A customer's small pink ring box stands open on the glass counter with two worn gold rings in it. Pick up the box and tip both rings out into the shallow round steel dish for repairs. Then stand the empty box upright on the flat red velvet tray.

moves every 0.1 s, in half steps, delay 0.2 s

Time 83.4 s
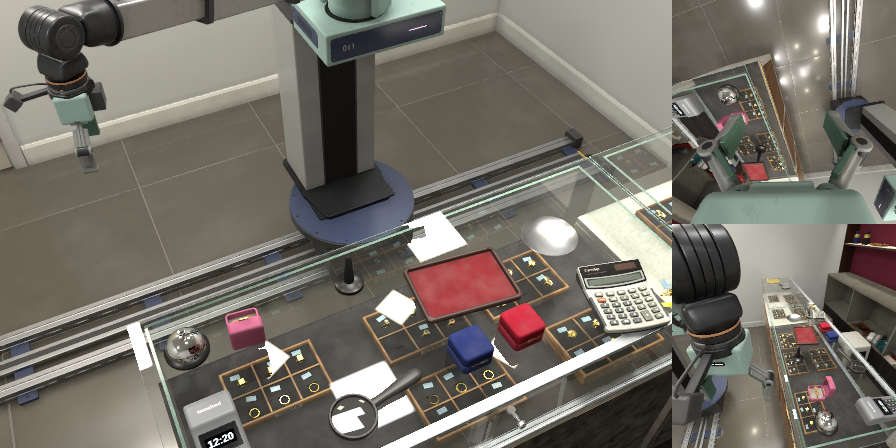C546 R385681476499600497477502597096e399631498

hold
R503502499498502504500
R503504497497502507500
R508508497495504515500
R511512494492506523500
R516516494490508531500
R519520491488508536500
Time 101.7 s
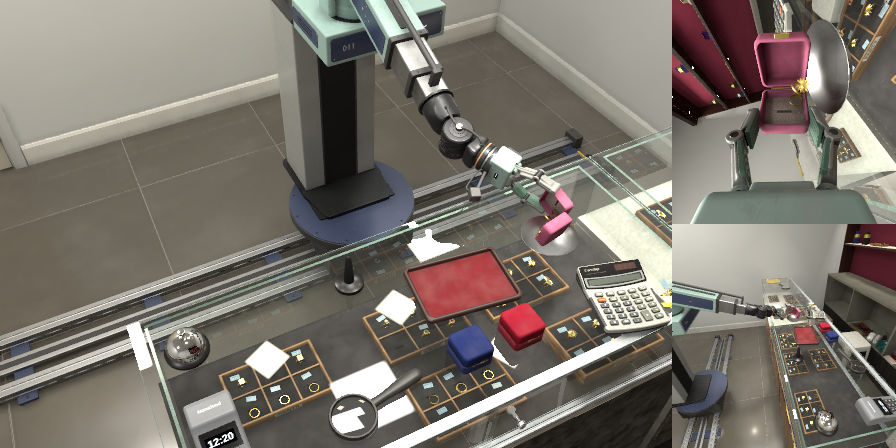C546 R598737501577521440498595530061e545718557

R490478484529506465500
R489480486529508465500
R489482486527506464500
R489484486527506464500
R489486486526504468500
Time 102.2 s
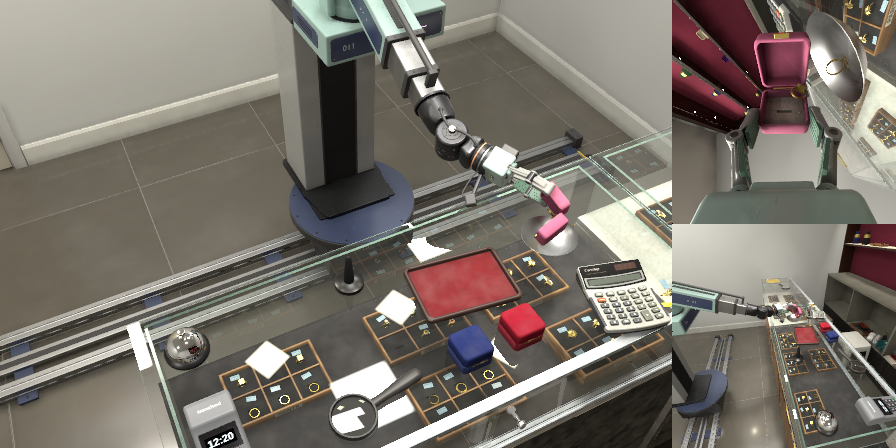C546 R595732497578514439524584549061e542717554

R491490487523504473500
R493492490518502480500
R494494493514502484500
R497496497509502491500
hold
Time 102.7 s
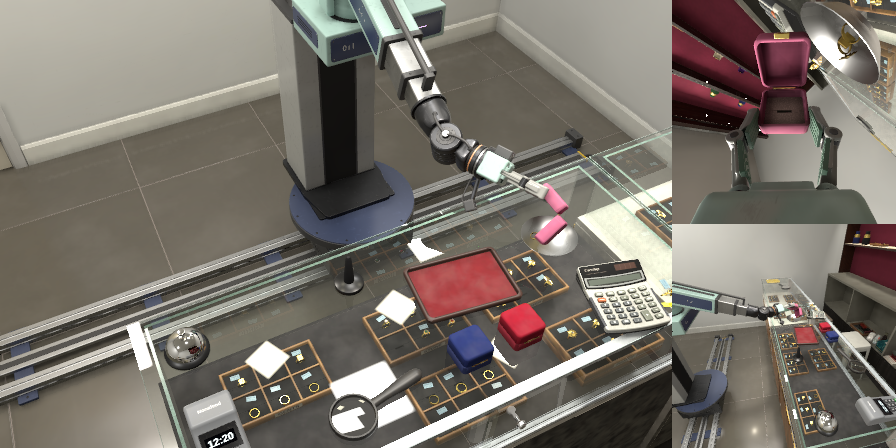C546 R593729495579508439541567561061e541718552

R500500500501500498500
R500500500
hold
R500500500499500502500
R500498500490498513500
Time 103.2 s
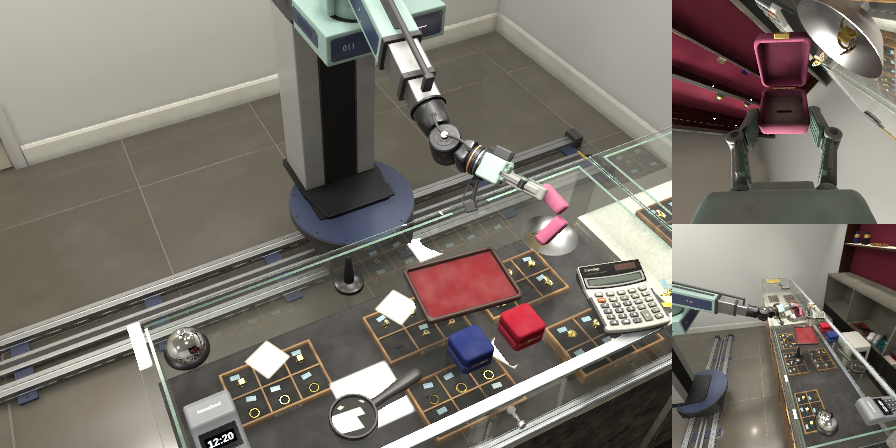C546 R593729494579507439544564563061e540718552

R500498500476496529500
R500496500459494547500
R500498500448490562500
R500498500441486572500
R500498500439484576500
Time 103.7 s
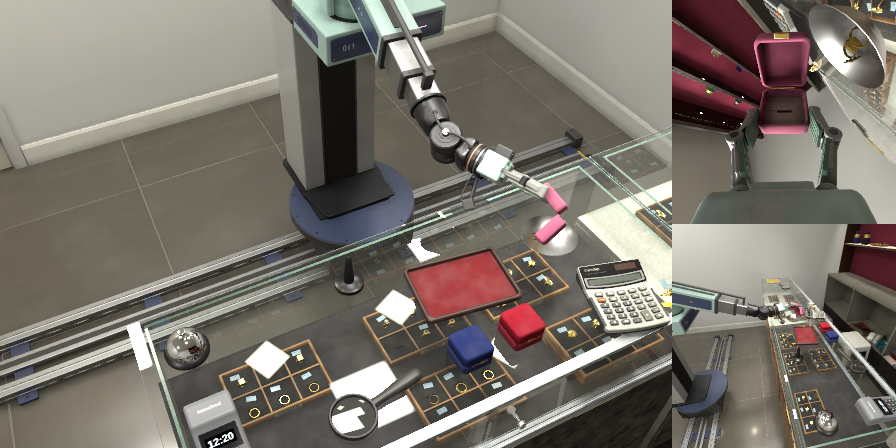C546 R593729494578512439529580552061e541715552

R500498500439480576500
R500498500440478574500
R500496500444476569500
R498498499449476565500
R489498495457482555500
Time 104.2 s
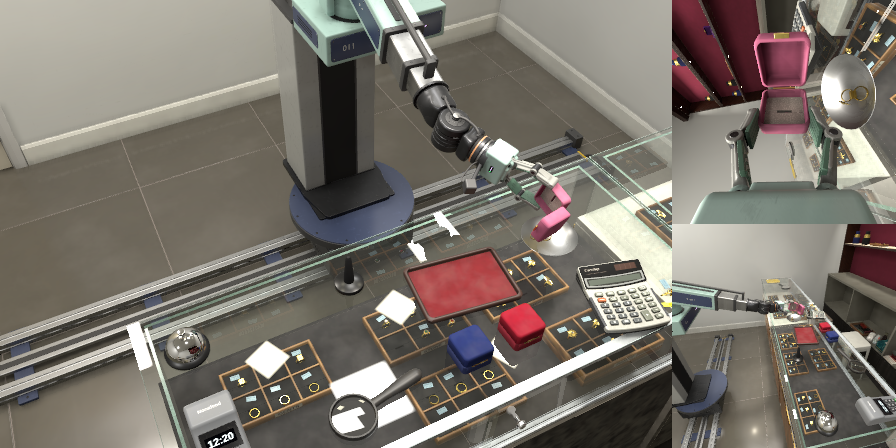C546 R593728494575529441468595506061e542707551

R481500489464488545500
R469500481469494539500
R462500476470496537500
R454500470470498537500
R449500468470498537500
